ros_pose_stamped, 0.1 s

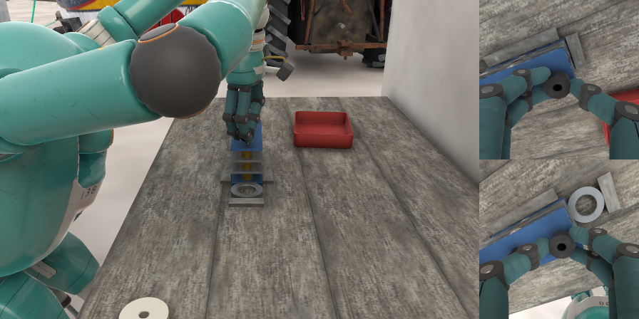R 452 -46 105, 0 4 -100, -40 -91 -3, 17, tips 0 -17 144, 12 18 146, -12 17 146. L 450 74 106, -1 -4 -100, 40 92 -4, 17, tips 0 18 145, 12 -17 146, -12 -17 146. Base. Camera 476 -784 385, -5 91 -42, 100 4 -2
right_pose: {position: {x: 0.4521, y: -0.0464, z: 0.1055}, orientation: {x: -0.978, y: 0.206, z: 0.006, w: 0.019}}
right_gripper: {position: 0.0173}
right_thumb: {thumb_x: 0.0000, thumb_y: -0.0170, thumb_z: 0.1442}
right_index: {index_x: 0.0115, index_y: 0.0177, index_z: 0.1459}
right_middle: {middle_x: -0.0115, middle_y: 0.0172, middle_z: 0.1457}
left_pose: {position: {x: 0.4499, y: 0.0745, z: 0.1064}, orientation: {x: -0.203, y: -0.979, z: 0.020, w: 0.001}}
left_gripper: {position: 0.0173}
left_thumb: {thumb_x: 0.0000, thumb_y: 0.0177, thumb_z: 0.1448}
left_index: {index_x: 0.0115, index_y: -0.0167, index_z: 0.1460}
left_middle: {middle_x: -0.0115, middle_y: -0.0168, middle_z: 0.1462}
base: {forward: 0.0000, left: 0.0000, turn_left: 0.000}

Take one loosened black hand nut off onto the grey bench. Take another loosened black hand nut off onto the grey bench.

right_pose: {position: {x: 0.4607, y: -0.0487, z: 0.1199}, orientation: {x: -0.978, y: 0.207, z: 0.006, w: 0.019}}
right_gripper: {position: 0.0025}
right_thumb: {thumb_x: 0.0000, thumb_y: -0.0057, thumb_z: 0.1398}
right_index: {index_x: 0.0115, index_y: 0.0092, index_z: 0.1432}
right_middle: {middle_x: -0.0115, middle_y: 0.0078, middle_z: 0.1422}
left_pose: {position: {x: 0.4584, y: 0.0720, z: 0.1208}, orientation: {x: -0.203, y: -0.979, z: 0.020, w: 0.000}}
left_gripper: {position: 0.0022}
left_thumb: {thumb_x: 0.0000, thumb_y: 0.0090, thumb_z: 0.1416}
left_index: {index_x: 0.0115, index_y: -0.0096, index_z: 0.1432}
left_middle: {middle_x: -0.0115, middle_y: -0.0089, middle_z: 0.1433}
